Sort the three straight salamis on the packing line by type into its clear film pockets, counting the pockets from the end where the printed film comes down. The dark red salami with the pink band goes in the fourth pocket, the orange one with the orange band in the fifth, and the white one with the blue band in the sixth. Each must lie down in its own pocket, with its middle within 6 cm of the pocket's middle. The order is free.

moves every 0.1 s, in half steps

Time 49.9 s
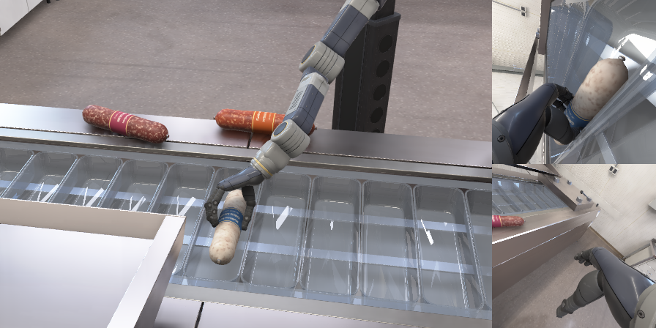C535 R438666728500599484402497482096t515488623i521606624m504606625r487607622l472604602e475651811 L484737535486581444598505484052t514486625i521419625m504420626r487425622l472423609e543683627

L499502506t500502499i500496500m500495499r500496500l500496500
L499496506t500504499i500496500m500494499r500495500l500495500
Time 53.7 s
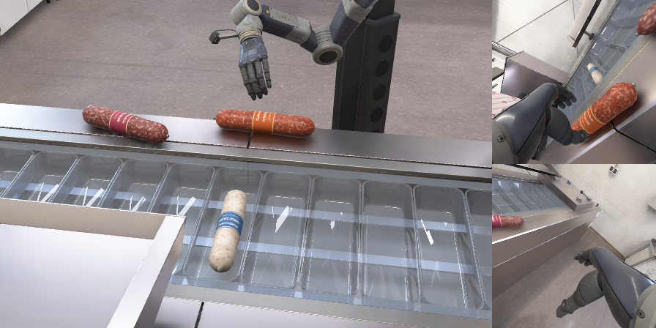C535 R437666728501599484402498482096t515488623i521606624m504606625r487607622l472604602e474651811 L502702626531587462520533592062t515491624i521415626m504415626r487414622l473412609e555702698

hold
L502500498
hold
L504504496t500504500i500496500m500496500r500496500l500497499e501498506
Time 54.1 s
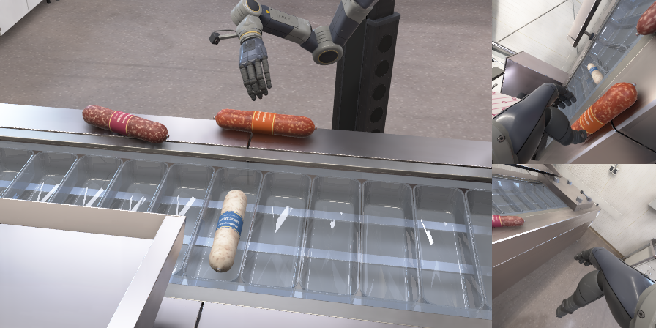C535 R437666728501599484402498482096t515488623i521606624m504606625r487607622l472604602e474651811 L502702625532587462520533592062t515491624i521415626m504415626r487414622l473412609e555702698

L511524487t500505500i500495500m500495500r500495500l500496499
L517544476
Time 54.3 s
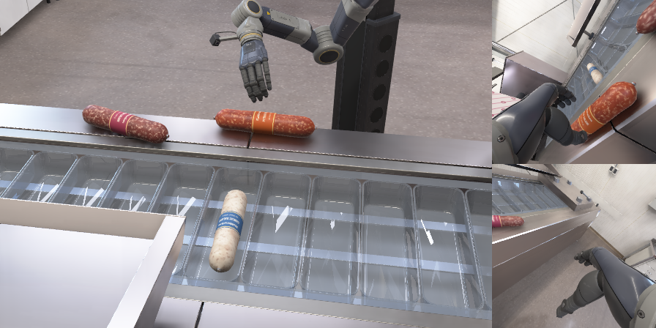C535 R437666728501599484402498482096t515488623i521606624m504606625r487607622l472604602e474651811 L503704624531587462520533592068t515494624i521411626m504412626r487411622l473409609e557703698

L519556470
L517560474
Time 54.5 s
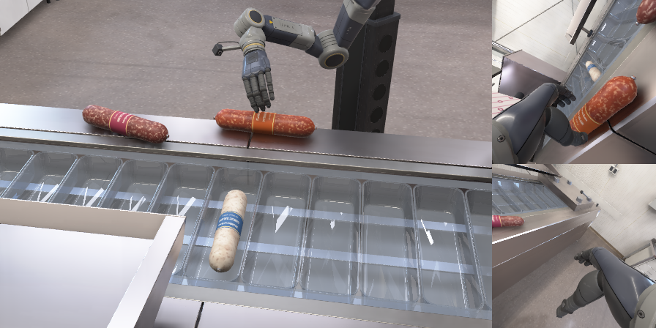C535 R437666728501599484402498482096t515488623i521606624m504606625r487607622l472604602e474651811 L505711621532587462520533592071t515496624i521410626m504410626r487410622l472408608e560705695

L514554481
L509542489500502500500
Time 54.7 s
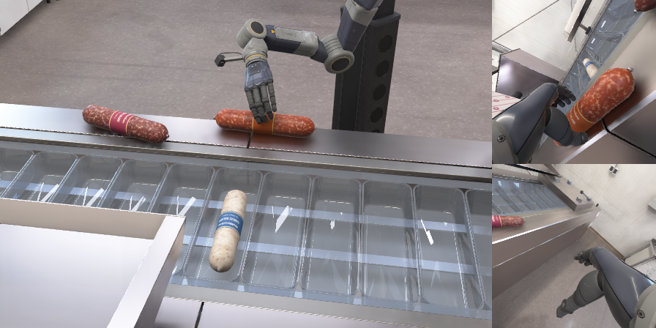C535 R437666728501599484402498481096t515488623i521606624m504606625r487607622l472604602e474651811 L506717619532587462520533592071t515496624i521410626m504410626r487409622l473408608e563707693

L505522494
hold
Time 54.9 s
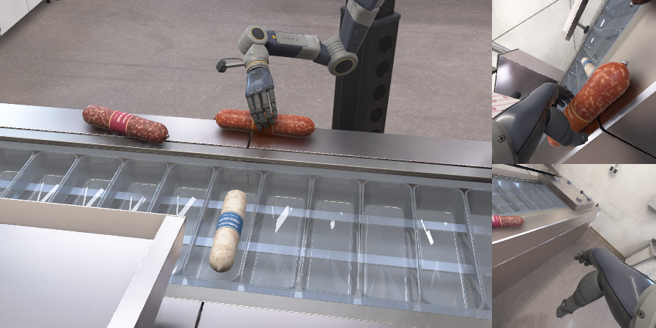C535 R437666728501599484402498482096t515488623i521606624m504606625r487607622l472604602e474651811 L506720618532587462521533592071t515496624i521410626m504410626r487409622l473408608e565708692

L502500500
hold
Lt500495500i500503500m500504500r500504500l500504501
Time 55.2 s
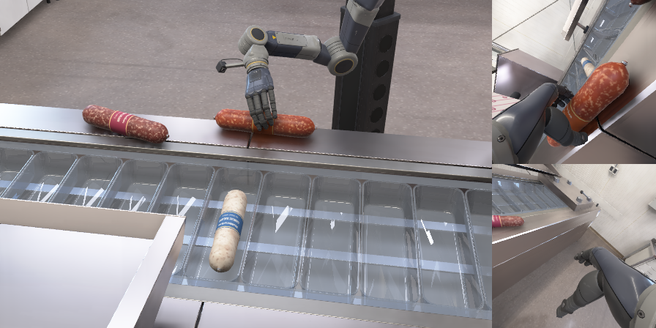C535 R437666728501599484402498482096t515488623i521606624m504606625r487607622l472604602e474651811 L506720618531587462521533592071t515496624i521410626m504410626r487410622l473408608e565708692

Lt500487500i500511500m500512500r500512500l500512501
Li500511500m500512500r500512500l500513501
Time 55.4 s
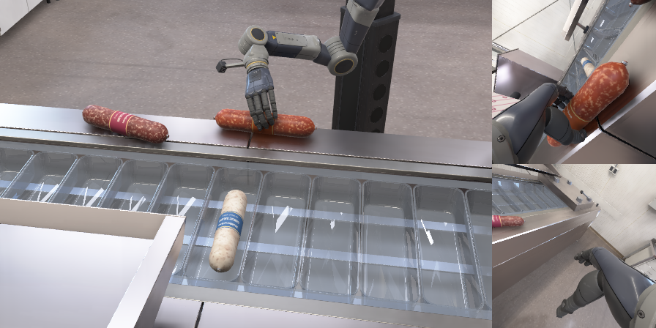C535 R437666728501599484402498482096t515488623i521606624m504606625r487607622l472604602e474651811 L506720618531587462521533592057t515489624i521417626m504417626r487417622l473417610e565708692

Lt500489500i500511500m500512500r500512500l500511500
Lt501494500i500502500m500503499r500503500l500501500
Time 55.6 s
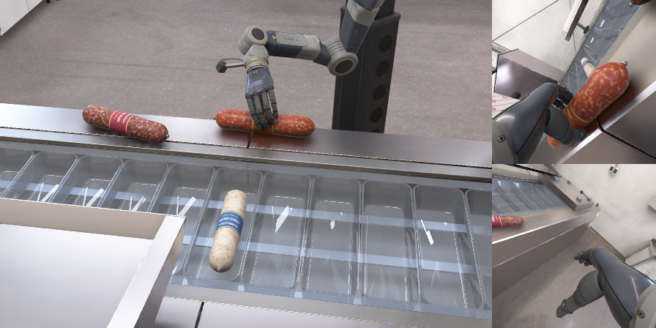C535 R437666728501599484402498482096t515488623i521606624m504606625r487607622l472604602e474651811 L506720618531587462521533592055t515489625i521420626m504418626r487423622l473423610e565708692

Lt502476496i499510499m500506498r500503499
Lt503459489i499518497m500510497
Lt504456487i499521496m500513497r501506499
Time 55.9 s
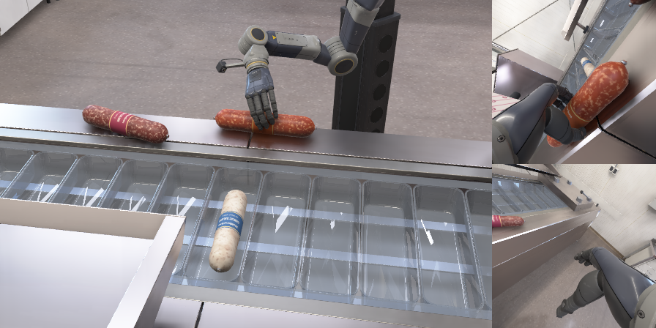C535 R437666728501599484402498482096t515488623i521606624m504606625r487607622l472604602e474651811 L506720618531587462521532592053t515486624i521419626m504417626r487422621l473421610e565708692

L502494498t504455486i499524495m500516497r501506499l500502500
L502478496m500516496l500503500
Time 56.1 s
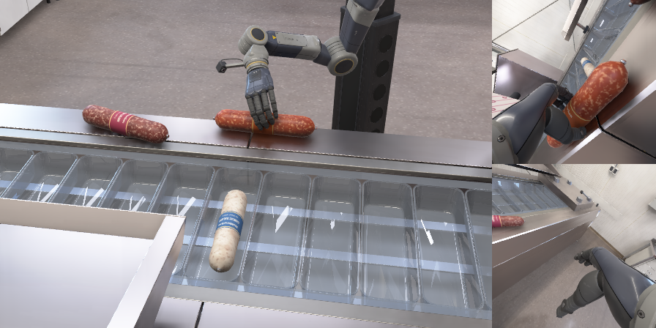C535 R437666728501599484402498482096t515488623i521606624m504606625r487607622l472604602e474651811 L506720618532587462521532592053t517486625i521420626m504418626r488423621l473422610e565708692

L505456490500502500500t503456485
L506440479500512498500t501455485e479490508
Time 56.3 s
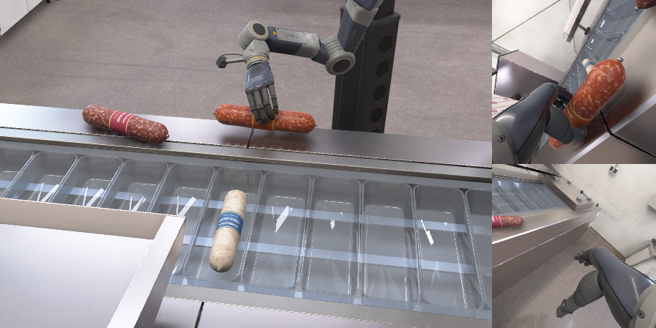C535 R437666728501599484402498482096t515488623i521606624m504606625r487607622l472604602e474651811 L506714616531587462523532592052t518486625i520420626m503418625r488424621l473423610e563707692

L506432464500522496500
L507438452501528494500
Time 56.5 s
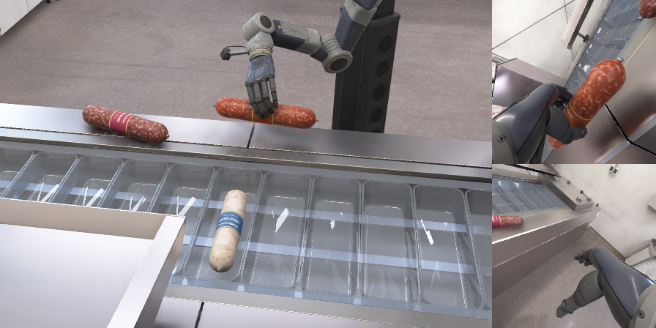C535 R437666728501599484402498482096t515488623i521606624m504606625r487607622l472604602e474651811 L507707612529587459533531589052t518486625i520420626m503418625r488424621l473424610e561706692

L510452443501532492500
L511462435501534492500t499456485m501515497
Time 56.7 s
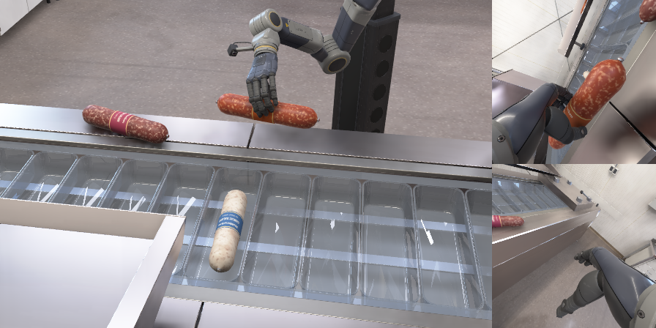C535 R437666728501599484402498482096t515488623i521606624m504606625r487607622l472604602e474651811 L507703605527586457545529585052t517486625i520420626m503419625r488424621l473424610e559706691

L509468431501534494500
L509474431501534494500
